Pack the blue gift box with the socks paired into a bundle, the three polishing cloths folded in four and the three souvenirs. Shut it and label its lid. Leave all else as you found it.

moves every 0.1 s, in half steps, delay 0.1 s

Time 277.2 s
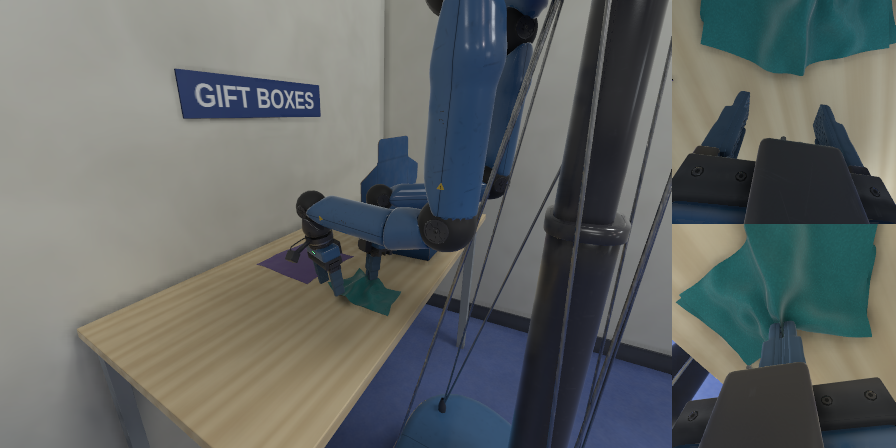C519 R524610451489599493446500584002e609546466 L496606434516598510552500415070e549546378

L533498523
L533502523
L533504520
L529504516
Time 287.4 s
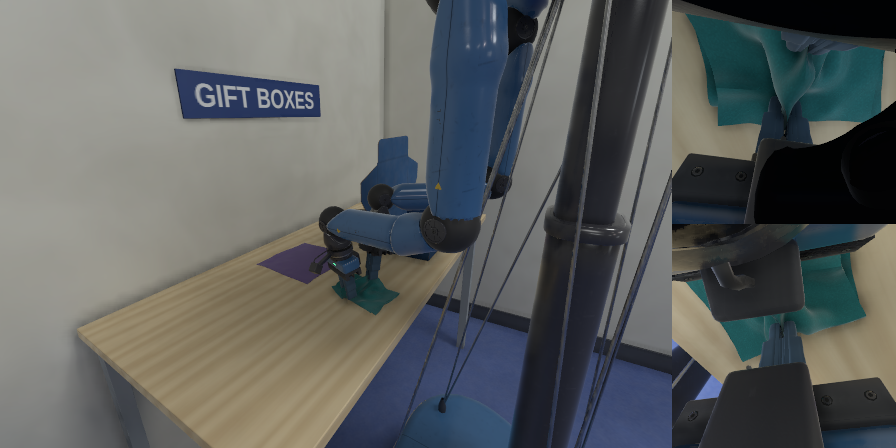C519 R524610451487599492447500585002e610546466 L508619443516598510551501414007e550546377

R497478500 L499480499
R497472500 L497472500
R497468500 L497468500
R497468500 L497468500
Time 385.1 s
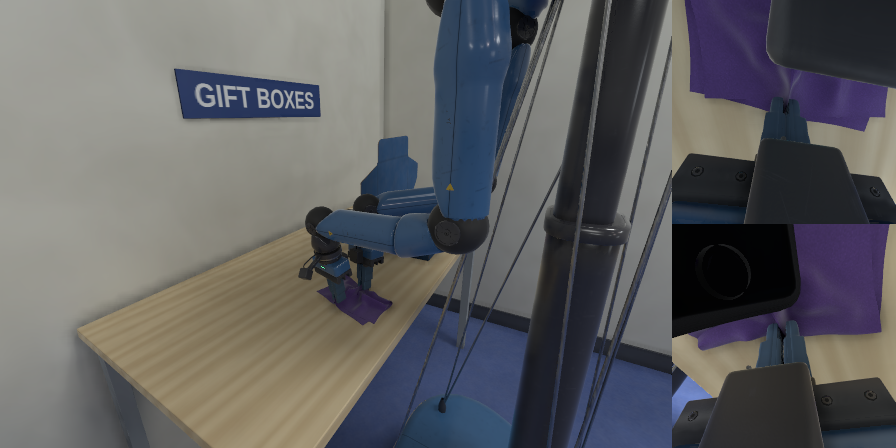C519 R518614448496600497435500576007e598545464 L500614433515598514565501424004e552546375

R490452510500496500500 L492450506500496500500
R489454512501494499500 L490454507499494499500
R484458520501488499500 L486458512499488499500
R477462527500482500500 L482460519500482500500
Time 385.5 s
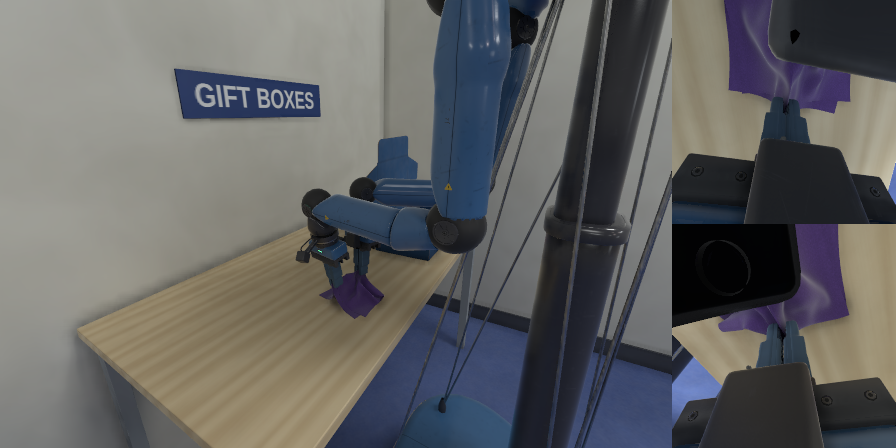C519 R516604451496600497432499573007e598545464 L498604435515598514568500427004e551546376

R468462536500480500500 L477462527500478500500
R462464546501478499500 L474462533500478500500
R456464552501478499500 L473464537500478500500
R455466553501480499500 L470466540500478500500
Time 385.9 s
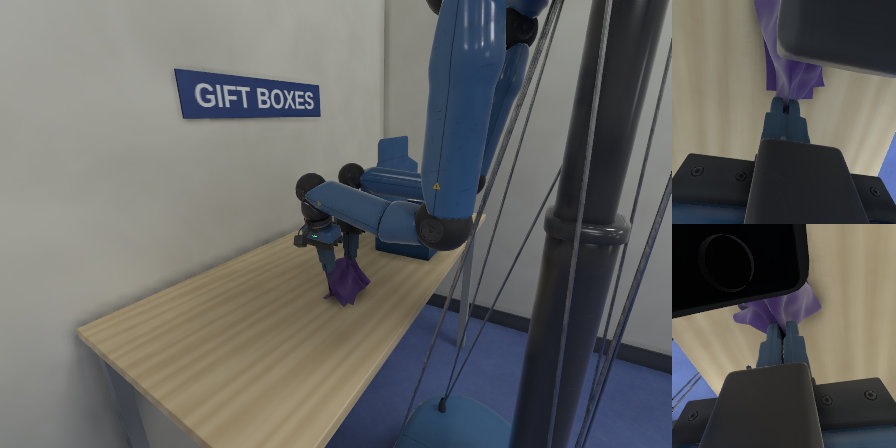C519 R508596460496600496421500561007e591544465 L493595441513598517579500438004e547546379

R455470553501480499500 L471468539500478500500
R457474551501478499500 L474472539500478500500
R466476542500478500500 L478476532500478500500
R475480532501480501500 L484480523499480501500
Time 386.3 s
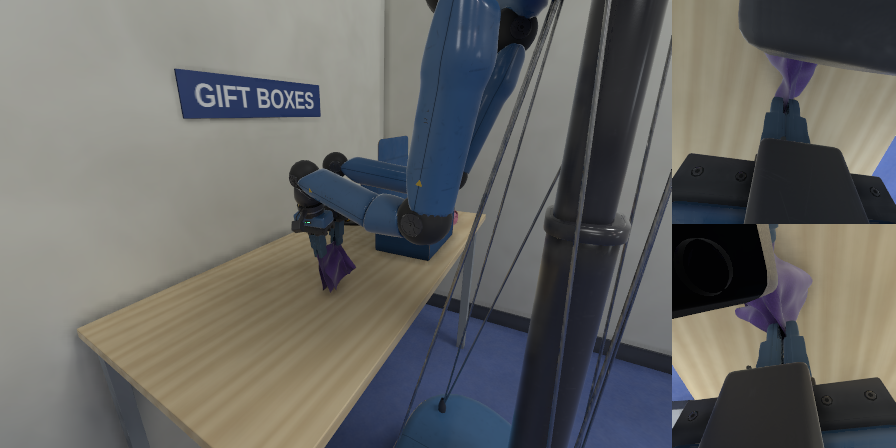C519 R498589471498600495412500548003e580541468 L488589450510598519588500452004e541545385

R486490517501488501495 L490488513499486501500
L497496503500494500500
hold
hold
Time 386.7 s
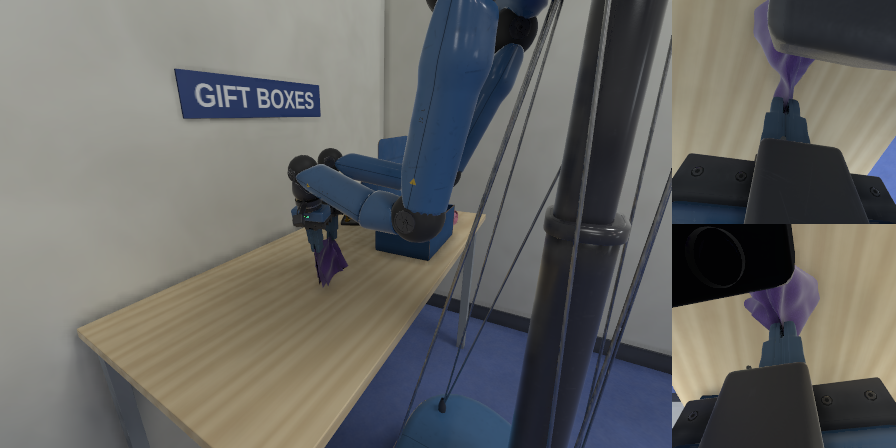C519 R496587474497600495409500541002e576539470 L486587452508598519591500459004e539545387

hold
hold
hold
R501498501 L500500500
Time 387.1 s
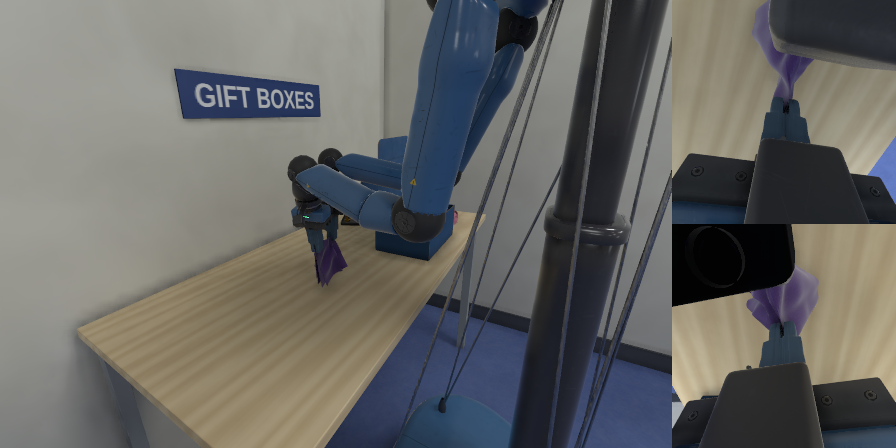C519 R496587474497600495409500541002e576539470 L486587452508598520591500459004e539545387

hold
hold
hold
hold
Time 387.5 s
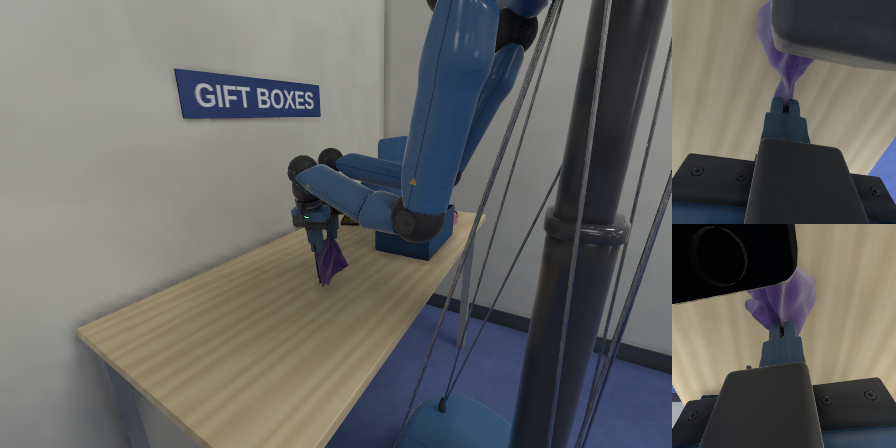C519 R496587474497600495409500541002e576539470 L486587452508598520591500459004e539545387

hold
hold
hold
hold
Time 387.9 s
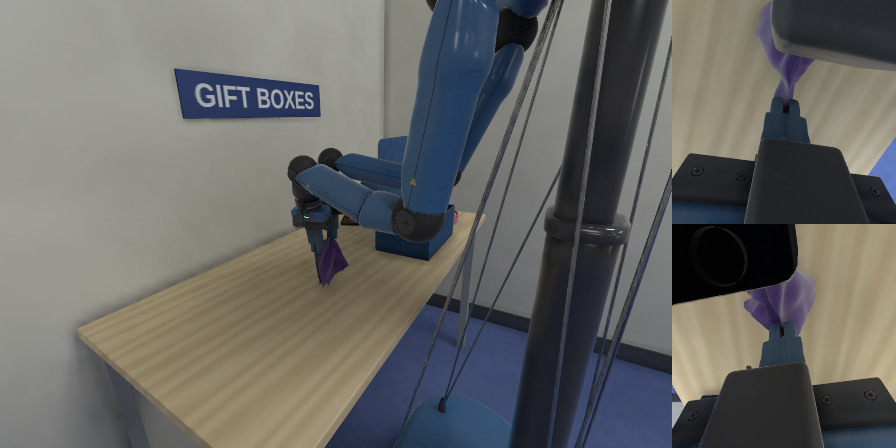C519 R496587474497600495409500541002e576539470 L486587452508598520591500459004e539545387

hold
hold
hold
hold
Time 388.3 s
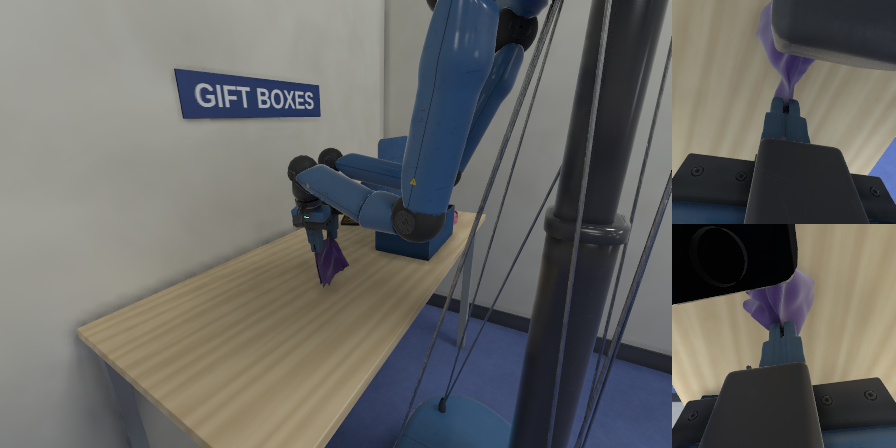C519 R496587474497600495409500541002e576539470 L486587452508598520591500459004e539545387

hold
hold
hold
R504510498501500501500 L504508496500500503500
R510518496503500503500 L511518494
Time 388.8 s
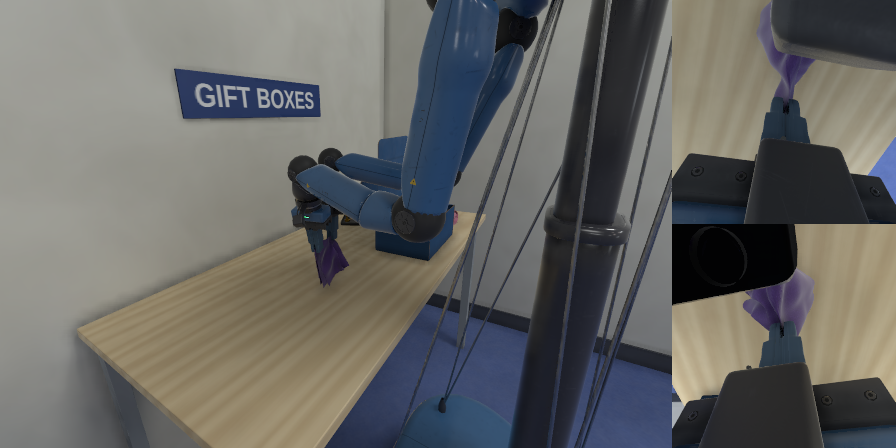C519 R496587474497600495409500541002e576539470 L486587452508598520591500459004e539545387

R517522494503500503500 L515522493502500504500
R521522492502500504500 L520522491503500506500
R528520488503500506500 L528520488503500506500
R536516485504500507500 L536518482503498508500
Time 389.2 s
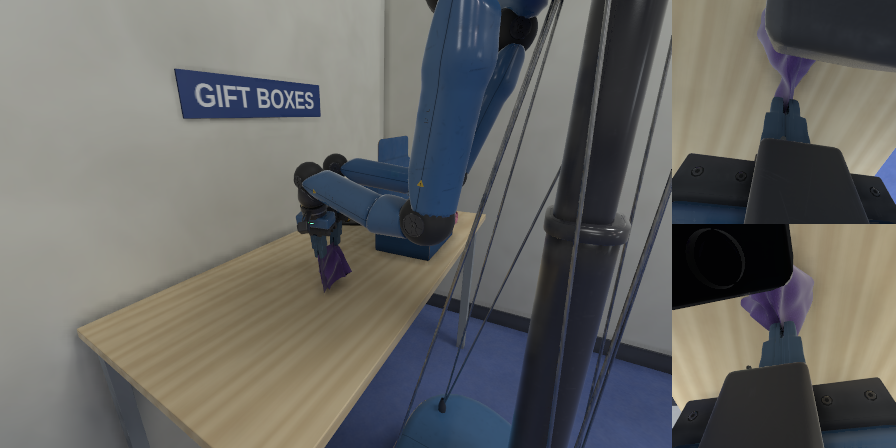C519 R499592473495600496409497541002e581541469 L489591451506598521591504459004e543545384

R546516480504500510500 L546516478503498508500
R552516477504500510500 L550516476503500508500
R549520478503500508500 L550520476503500508500
R546524480503500508500 L548524479503500508500
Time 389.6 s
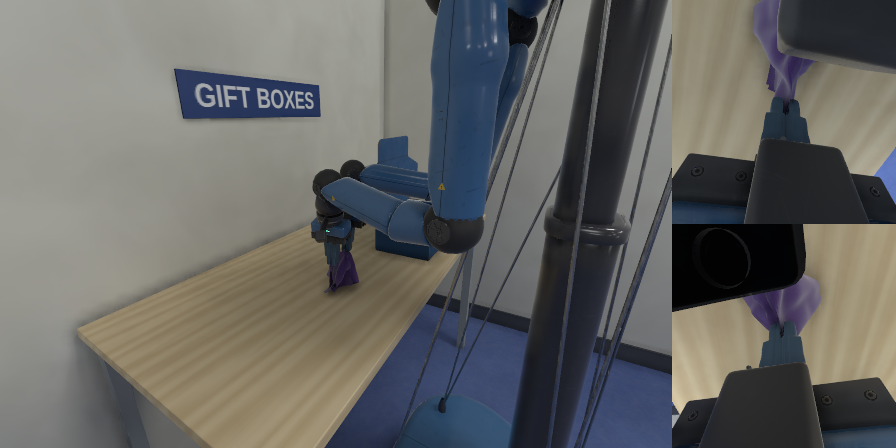C519 R508595468489599499409490541002e594544467 L498595447500597523591510459004e552546375

R543530481504500507500 L543528481506500508500
R543534481504500507500 L543534481506500508500
R543536481503500508500 L545538479503500508500
R543540481504500510500 L545538479503500508500
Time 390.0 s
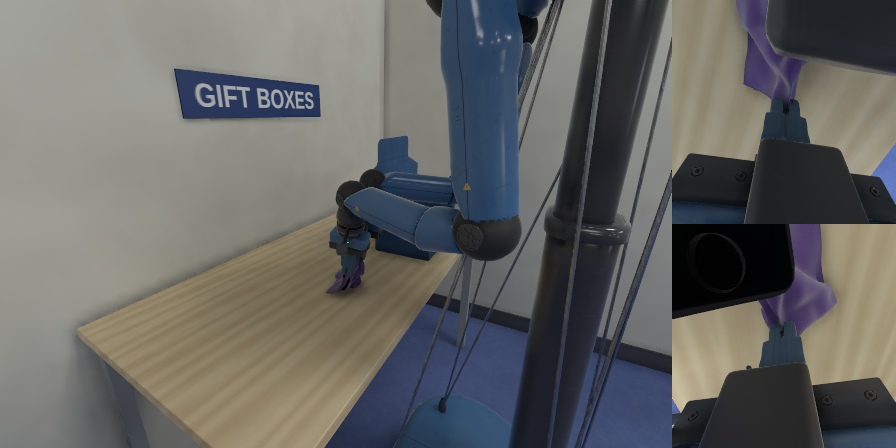C519 R518602464483599502410484541002e608546466 L508601442494596526590517460004e560544363

R542540482504500510500 L543540481504500510500
R541540483503500508500 L541540481504500507500
R541538483502500507500 L538540481503500506500
R536536485502500504500 L536536482503500506500
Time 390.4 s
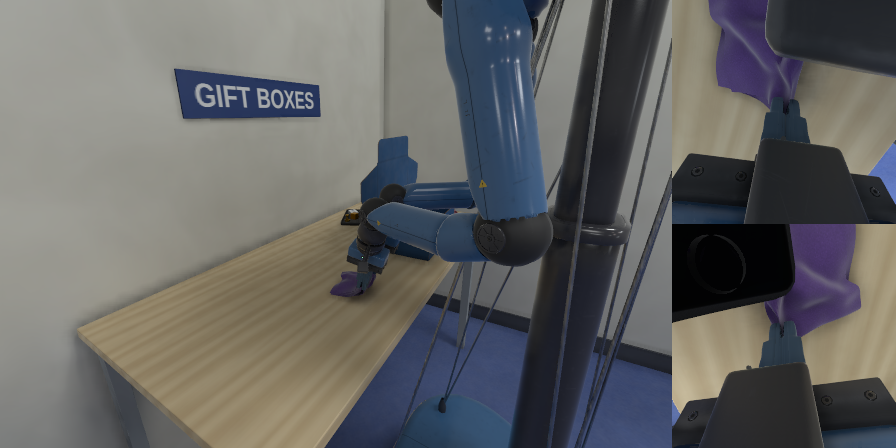C519 R527610460476597505412476540002e619545468 L517610438488595529588524460004e563541353

R531528488502500504500 L531530485502500504500
R524520489502500504510 L524522489502500504510
R514512494 L515512493501500501508
R507504498500500500524 L507504496500500500522
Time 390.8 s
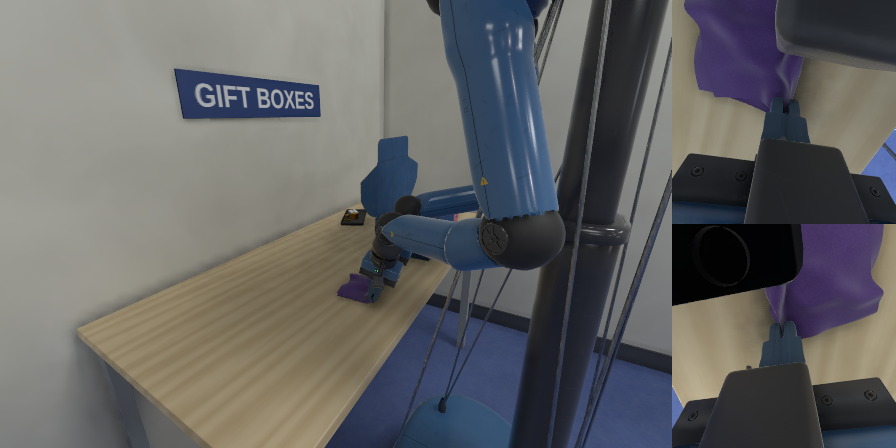C519 R534617457473596506413473540002e626544470 L524616435484594530587528460004e561539346

R504500498 L506500497
R507496496500500500533 L508496497500500500526
R510492496 L510494496
R511490494501500499506 L511490494500498500520
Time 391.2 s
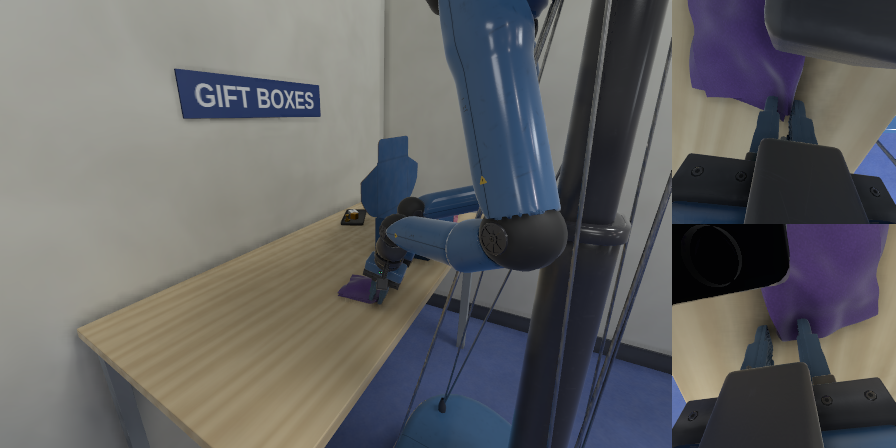C519 R535617456473596506413472540036e627544470 L525616434484594530587528460022e561538344

R511482494498500493500 L511482494497500494500
R511474497494500489500 L511474494495500487500
R511466500493500487500 L508466494494500486500
R510462501494500486500 L507462493494500486500
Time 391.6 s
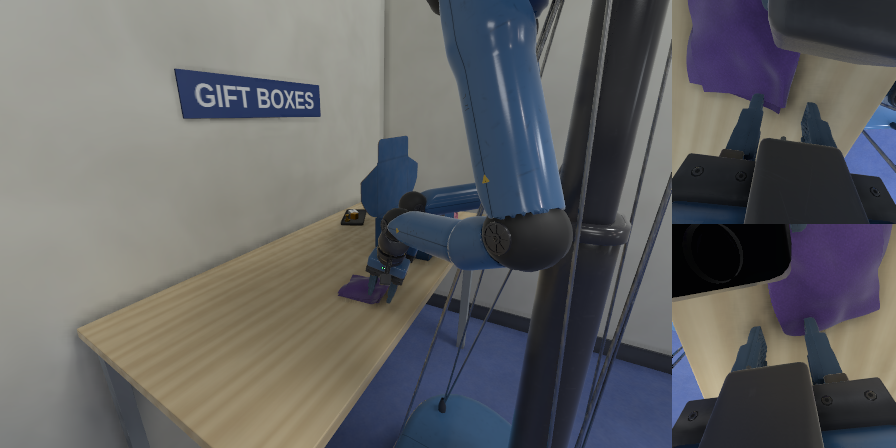C519 R538613455477597505411477540042e628544471 L528613433488595529589523460042e562538343

R508464500494500486500 L507464496494500486500
R507470498494500486503 L507470496494500486503
R506482500 L503482497
hold
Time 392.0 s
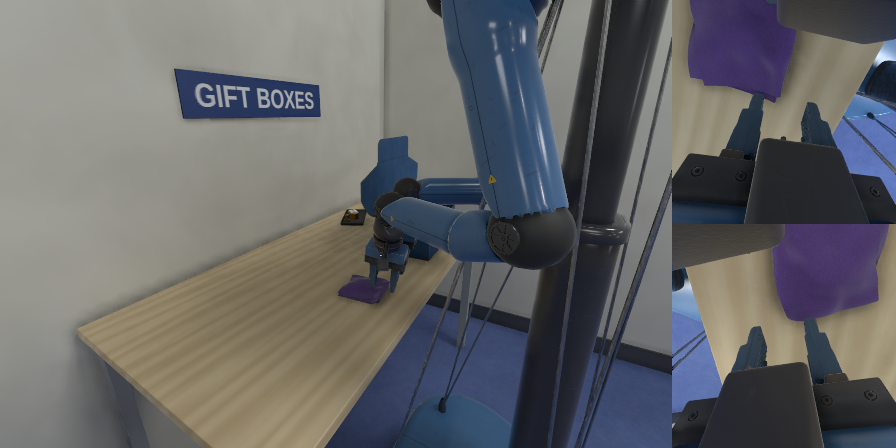C519 R540605455487599500410488541042e626544469 L529605431498597524591512459042e564538345

hold
hold
hold
hold
R488508489501500499497 L478496479494504500500
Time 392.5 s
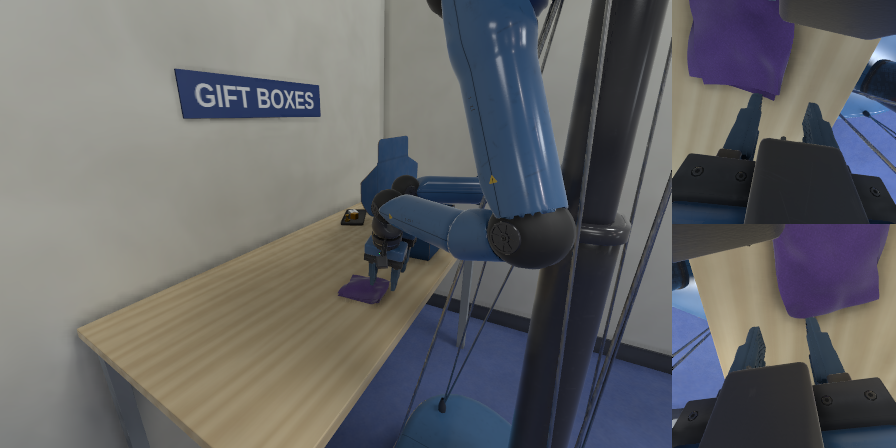C519 R540605455488599500410489541045e626544469 L529604431499597524591511459045e564538346

R478516479501500496500 L455494460489506500500
R471518475501500496500 L444492449487506499500
R468518472503500497500 L436492442486508500500
R471520472503502497500 L433490439487508502500
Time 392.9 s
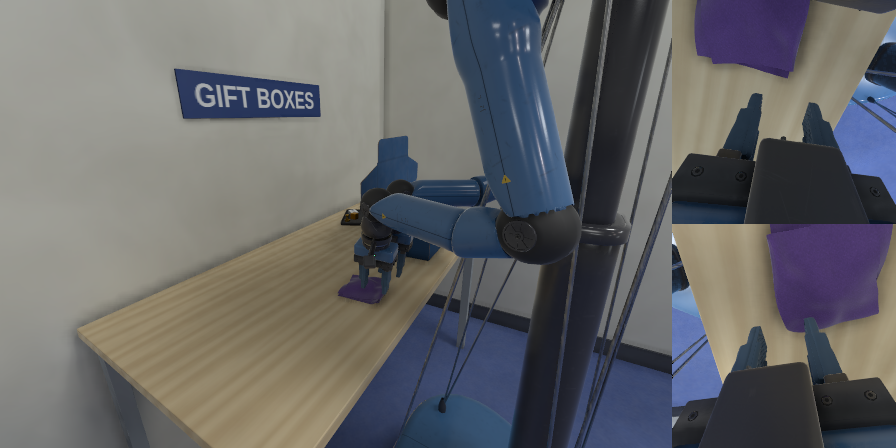C519 R536608451490600501409491541042e620545469 L521603424500598518589508456045e570539351

R474520475501502496500 L432490441487506502500
R480520481 L435492441486506500500
R487522488501500499500 L439492445486508500500
R494524494501500499500 L449492452486508500500
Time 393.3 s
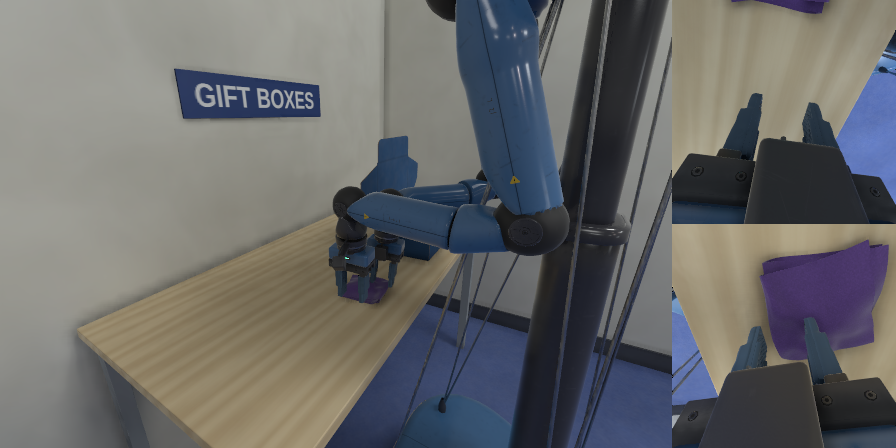C519 R530612446493600502410492542042e611546467 L507601412500600509587504450045e573541362

R499522499 L461494463487506502500
R500522500 L478496479492504503500
R500520500 L493498493496502502500
R500514500
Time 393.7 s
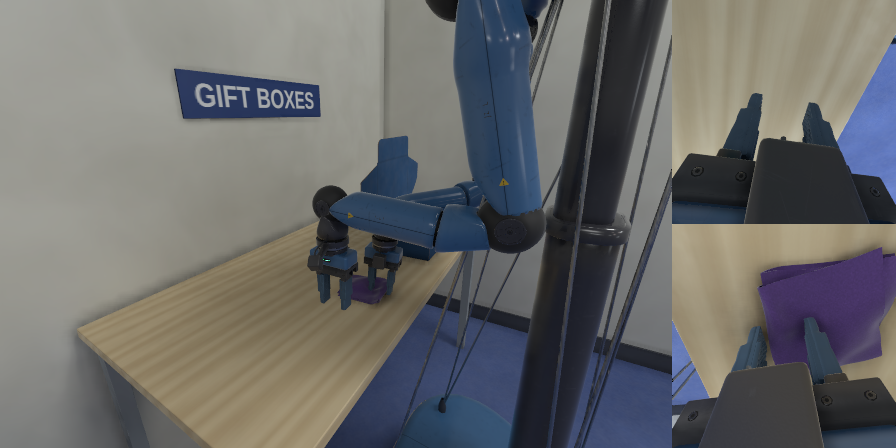C519 R529617445494600503410493542042e609546466 L498600404500600502584501446045e570543368

R500508500
R500504500
hold
R500504500500500500492
hold
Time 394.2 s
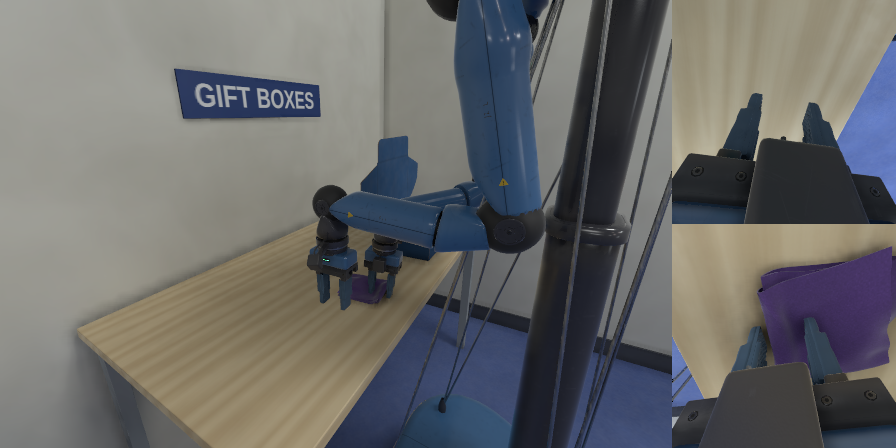C519 R529619445493600503410493542042e608546466 L498600404500600500584500446045e570543368

hold
L500500500
hold
hold
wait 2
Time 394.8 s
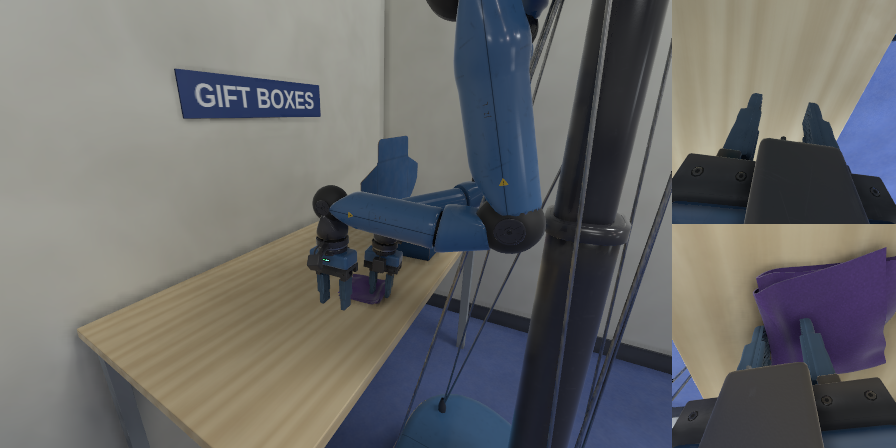C519 R529619445493600503410492542034e608546466 L498600404500600500584500446045e570543368

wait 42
R501504501499500499492
R499502501
R499502501499500499490
R499504501500500497493
hold
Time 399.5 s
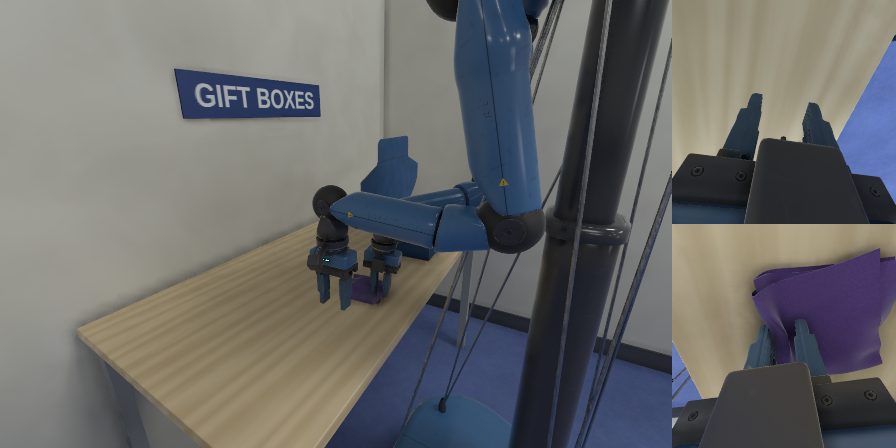C519 R529619446493600503410493542020e608546466 L498600404500600500584500446045e570543368

R501504501500500500500
hold
R501504501500500500493
hold
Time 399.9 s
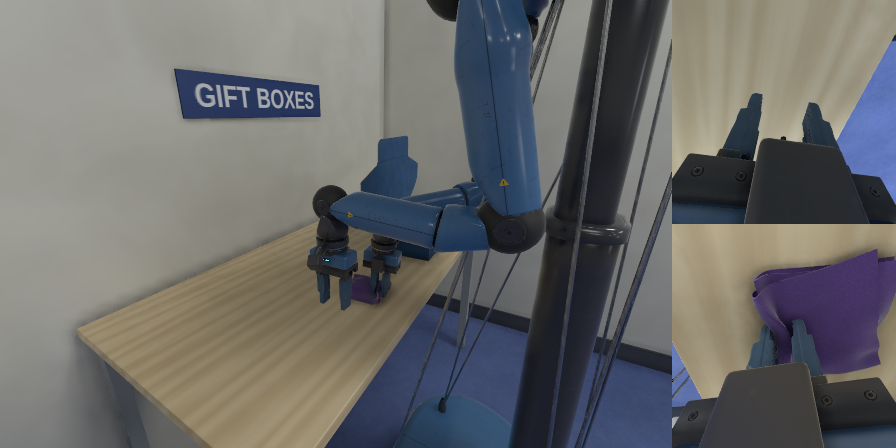C519 R529619446493600503410492542015e608546466 L498600404500600500584500446045e570543368

R499504501
hold
R501504501499500499493
R501502501499500499493
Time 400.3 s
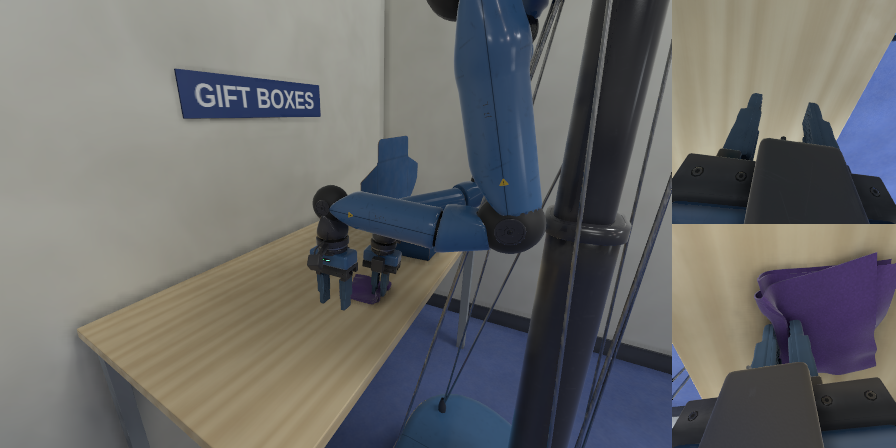C519 R528619446493600503410492542014e608546466 L498600404500600500584500446045e570543368

R501504501500500500495
R501504501500500500495
R500504500500500500495
hold
hold
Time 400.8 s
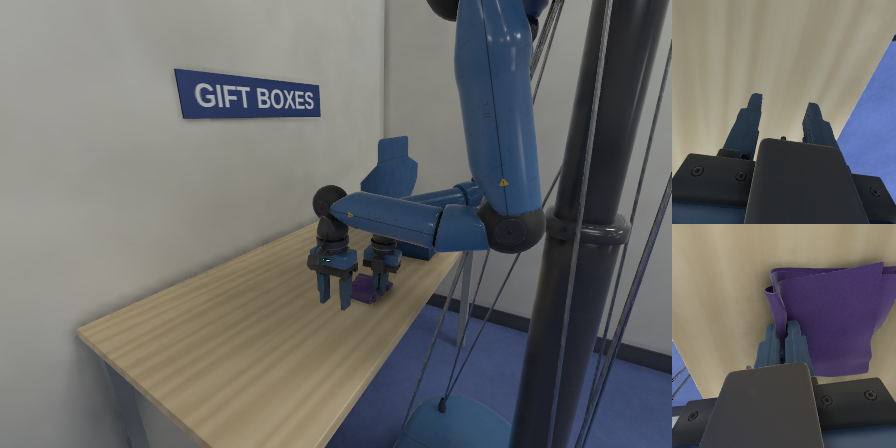C519 R529619446493600503410493542009e608546466 L498600404500600500584500446045e570543368

R500504503
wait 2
R500502500 L500498500
R500494500e500490500 L500490500e500490500
R500478500e500474500 L500474500e500474500
R500462500e500462500 L499460501e499462501
